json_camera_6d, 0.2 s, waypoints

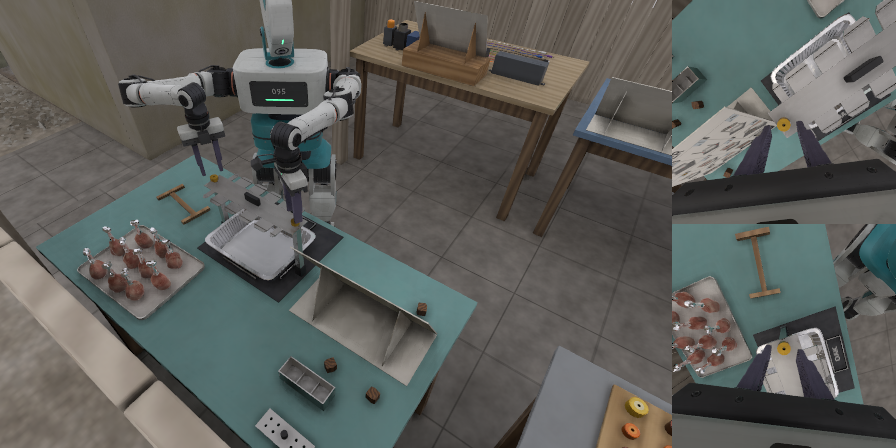R -412 -183 1334, 0 71 70, 90 -31 31, 46. L -122 -33 1181, 1 71 70, -44 -63 64, 46. Base. Camera 1091, -1 -71 -70
{"right": {"position": [-0.412, -0.183, 1.334], "rotation": [-0.439, -0.629, 0.642, 0.898, -0.311, 0.310], "gripper": 0.046}, "left": {"position": [-0.122, -0.033, 1.181], "rotation": [-0.899, 0.313, -0.307, -0.439, -0.628, 0.643], "gripper": 0.046}, "base": [0.000, 0.000, 0.000]}

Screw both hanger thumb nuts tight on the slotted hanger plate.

{"right": {"position": [-0.412, -0.172, 1.344], "rotation": [-0.614, -0.551, 0.565, 0.790, -0.433, 0.435], "gripper": 0.046}, "left": {"position": [-0.122, -0.023, 1.192], "rotation": [-0.790, 0.435, -0.433, -0.614, -0.550, 0.566], "gripper": 0.046}, "base": [0.000, 0.000, 0.000]}
